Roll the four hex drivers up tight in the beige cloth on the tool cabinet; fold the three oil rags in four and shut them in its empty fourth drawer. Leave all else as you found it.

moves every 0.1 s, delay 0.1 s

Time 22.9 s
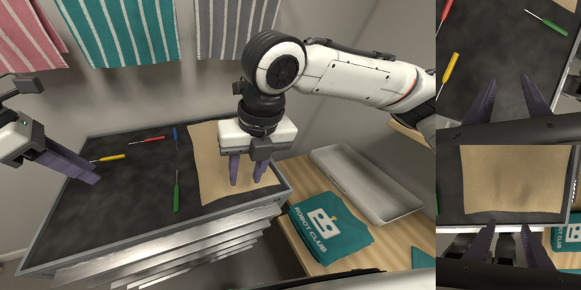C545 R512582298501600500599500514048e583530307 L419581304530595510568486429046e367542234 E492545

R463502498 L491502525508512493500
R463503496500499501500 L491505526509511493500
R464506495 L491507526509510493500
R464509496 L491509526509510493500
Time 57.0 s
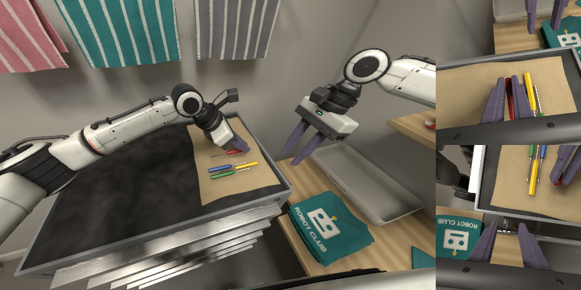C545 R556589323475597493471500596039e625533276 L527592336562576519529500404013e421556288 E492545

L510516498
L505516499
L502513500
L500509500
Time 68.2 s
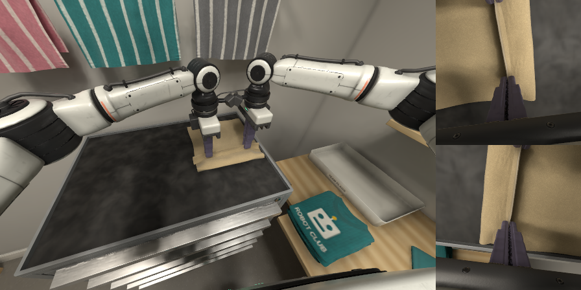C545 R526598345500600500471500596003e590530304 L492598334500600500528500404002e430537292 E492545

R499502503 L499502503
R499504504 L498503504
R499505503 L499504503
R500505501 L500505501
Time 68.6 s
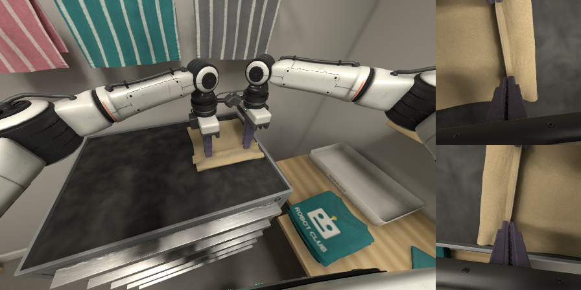C545 R526599346500600500471500596003e589531305 L491599336500600500529500404002e430537292 E492545

R500505500 L500506500
R500506500 L500506500
R500505500 L500505500
R501503500 L500503500
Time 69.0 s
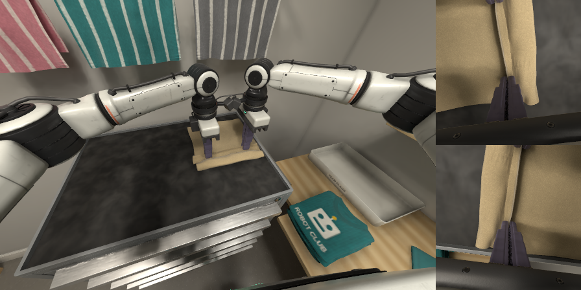C545 R526602346500600500471500596003e589532305 L491602336500600500529500404002e430539292 E492545

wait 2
R500501500
hold
R500500500500500500512 L500501500499499500512
hold
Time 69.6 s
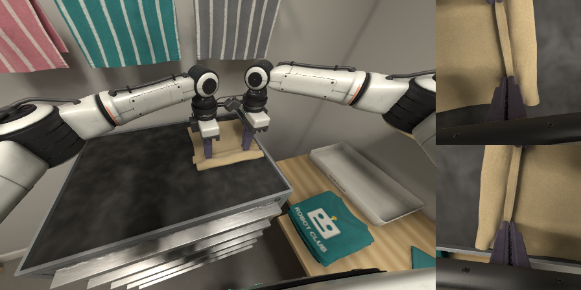C545 R526602346500600500471500596003e589532305 L491602336500600500529500404002e430539292 E492545

hold
L500500500
hold
hold
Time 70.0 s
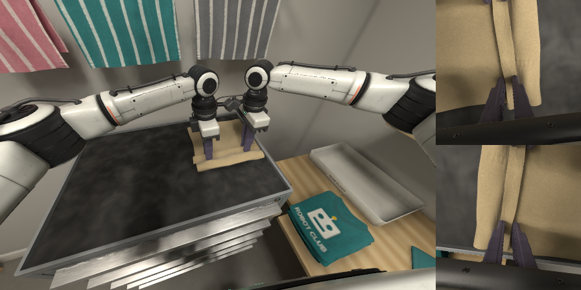C545 R526602346500600500471500596015e589532305 L491602336500600499529499404014e430539292 E492545

hold
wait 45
R500498501 L500498500
R500495501 L500495500
R500491501 L500491500501501501500
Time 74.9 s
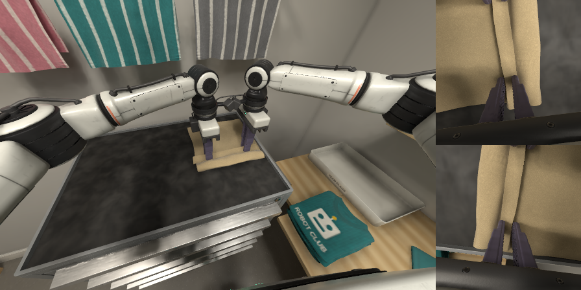C545 R526601346500600500471500596015e589532305 L491601336500600499529499404014e430539292 E492545

R500488500 L500488500
R500487497 L501486498
R500488494 L503487495
R501490491 L504490492
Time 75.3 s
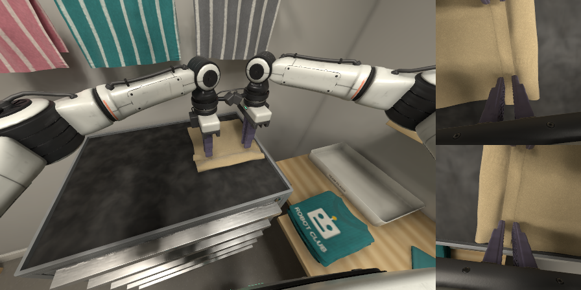C545 R526596346500600500471500596015e589530305 L491596335499600500528501404014e431536292 E492545

R501493488499500499497e505494497 L505494489500500500497
R501498486e505494497 L506498487
R501501485500500500500 L506500486
R502502485 L506502486
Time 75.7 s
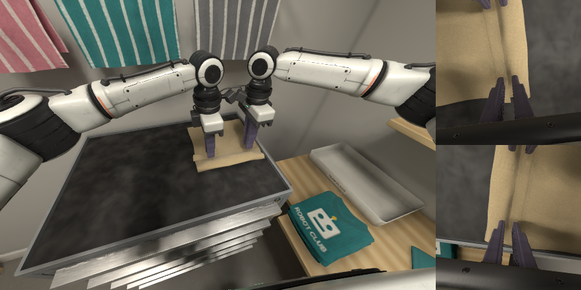C545 R527594340501600500471500596015e592528303 L494594330499600501529501404011e430536292 E492545

R502502486 L507503487
R502504488 L505505489
R502506491 L503506491
R501507494 L502507495
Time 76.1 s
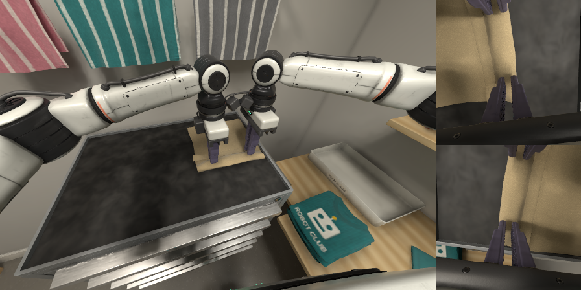C545 R527595335500600500471500596012e595529302 L496596325499600501528501404011e429537292 E492545

R501505497499500500503 L501506498499500500503
R501503499
hold
L500500500500500500495
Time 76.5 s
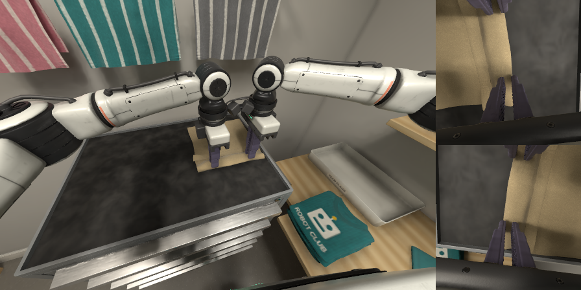C545 R528597333500600499471501596012e596529302 L497598324499600500529500404014e430538292 E492545

R500500500500500500503
R500500500500500500495 L500500500
hold
hold
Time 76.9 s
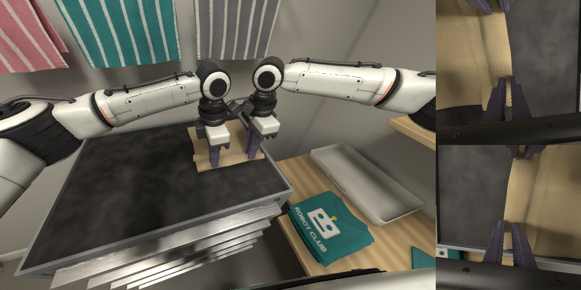C545 R528597333500600499471501596015e596529302 L497598324499600500529500404009e430538292 E492545

hold
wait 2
R500501500 L500501500
R499502500 L500502500
R499504499 L501504500500500499500
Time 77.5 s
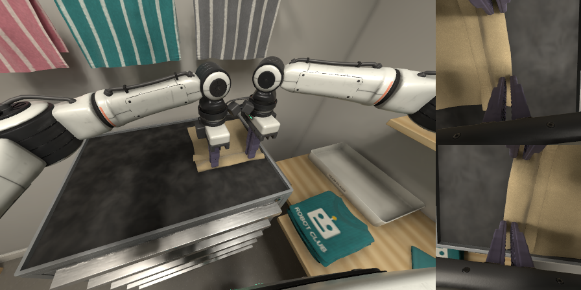C545 R528598333500600499471501596009e596530302 L497598324499600500529500404009e430538292 E492545

R499506499501500499500 L502505499
R499505499 L501505499
R499503499 L501503500
hold
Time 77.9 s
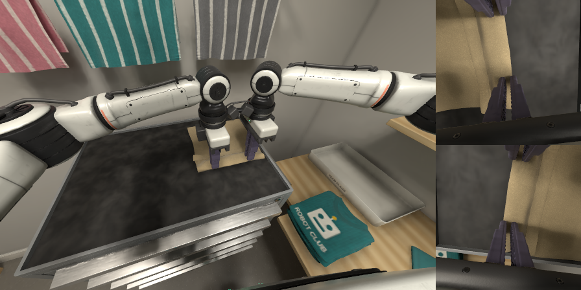C545 R527600333501600500471500596009e595530302 L497600324500600500529500404009e429539292 E492545

hold
hold
R500501500500500501500 L500501500
R500502501 L500502501501499500500
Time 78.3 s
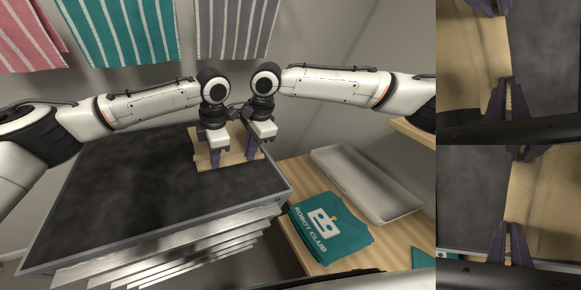C545 R527600333500600500471500596009e596530302 L497600324500600500529500404009e430539292 E492545

R500502502 L500502502
R500502504 L499502504500500500500
R499502505 L498502506
R499502506 L498501506
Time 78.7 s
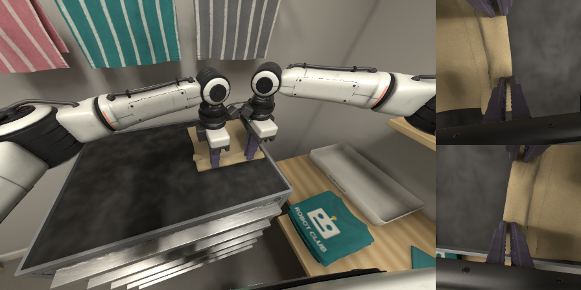C545 R527600334500600500471499596009e596531302 L497600325500600501529501404009e430540292 E492545

R498502508499500500497 L498501507
R497502508 L498502508500500500497
R497502508500500500500 L497501508
R498501507 L497501508
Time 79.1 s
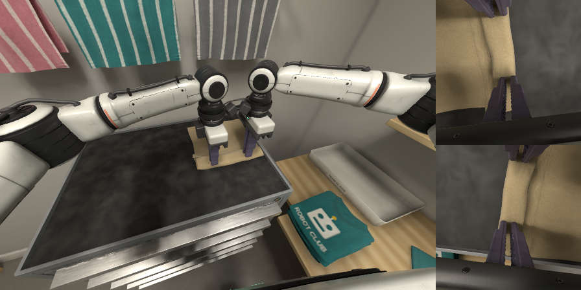C545 R526600338500600500471500596003e593531303 L496600329500600501529501404009e430539292 E492545

R498501507500500500506 L498501508500500500509
R498502507 L498501507
R497501507 L498501507
R497501507 L497501507
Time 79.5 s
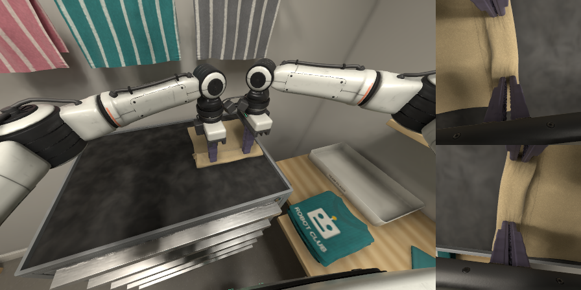C545 R525600340500600500471500596002e591531304 L495600331500600501529501404008e431539292 E492545

R498501507 L497501507
R498501506 L498501507e501496500
R499501505 L498500505
R499501503 L499500503
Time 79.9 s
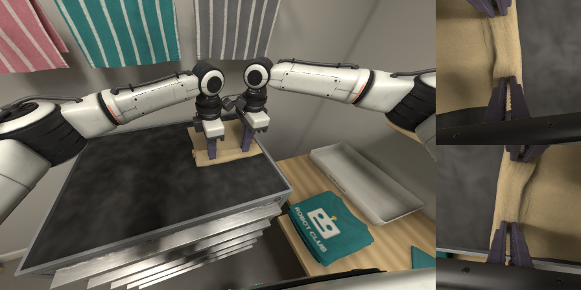C545 R524600343500600500471500596008e589531305 L494600334500600501529501404008e431539292 E492545

hold
R500501501
hold
hold
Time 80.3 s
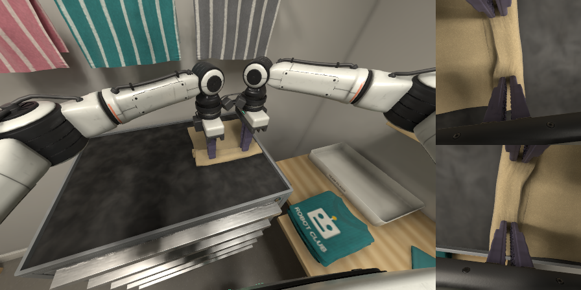C545 R524600344500600500471500596008e589531305 L494600334500600501529501404008e432538292 E492545

R500502499 L500501499
R501503498 L500502498
R502503496 L501502496499500500500
R502504494 L501502494
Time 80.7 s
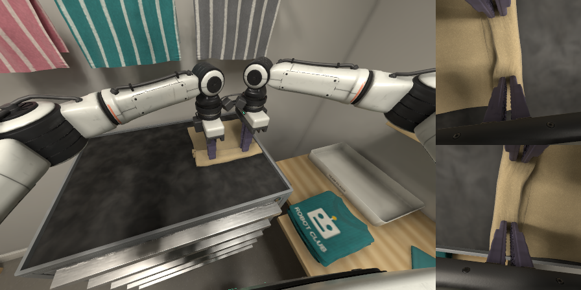C545 R524600343500600500471500596008e589531305 L494600334500600501529501404008e431538292 E492545

R503504493 L502502493
R503503492e504496498 L502502493
R503503492e506497497 L502502492
R503503492 L502502492
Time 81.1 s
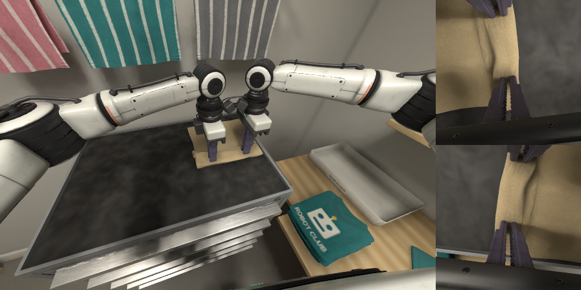C545 R525600340499600500471499596008e592530304 L495600330500600500529500404008e430539292 E492545

R504503492 L503502492
R504503492 L503502492
R504503492 L502502492
R504503492 L502502493
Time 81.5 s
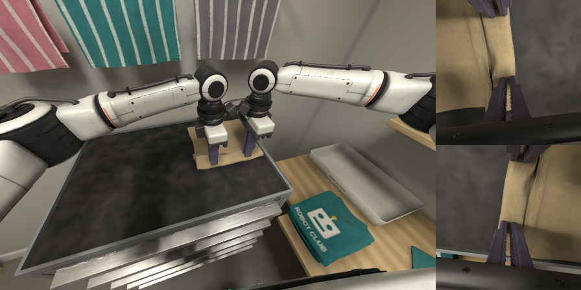C545 R526600337499600500471499596008e594530303 L496600328500600500529500404008e430539292 E492545

R504503492 L503502493
R504503492 L503502492
R504503493 L503502492
R504503492 L503502492
